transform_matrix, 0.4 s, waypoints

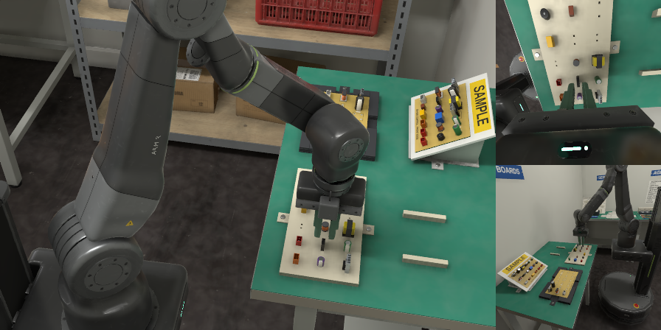R 413 178 47, 0 0 -100, 100 -4 0, 14. Base. Camera 374 -618 960, -9 72 -69, 99 14 1
matrix: 0.038 0.999 -0.002 0.413 0.999 -0.038 0.003 0.178 0.003 -0.002 -1.000 0.047; gripper: 0.014
base: 0.000 0.000 0.000

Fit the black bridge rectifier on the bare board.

matrix: 0.038 0.999 -0.002 0.413 0.999 -0.038 0.000 0.180 0.000 -0.002 -1.000 0.014
